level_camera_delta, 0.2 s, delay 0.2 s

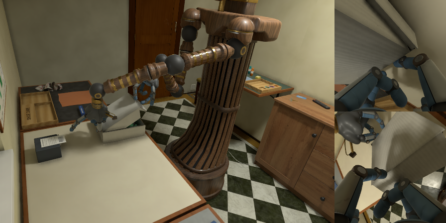R -119 595 1254, -42 79 -44, 72 59 36, 32, tips 0 -24 177, -26 0 114, 0 27 179, -140 0 161. L -350 737 1128, -14 95 28, 43 31 -85, 31, tips 0 24 176, -26 0 113, 0 -27 179, -139 0 161. Base. Camera 1568, 4 47 88, 100 -9 0

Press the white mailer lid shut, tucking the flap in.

R491509496500500499501t500500500i501500500m500501500r500500500 L500500500500500500501t500500500i500500500m500500500r499500499 B500500500
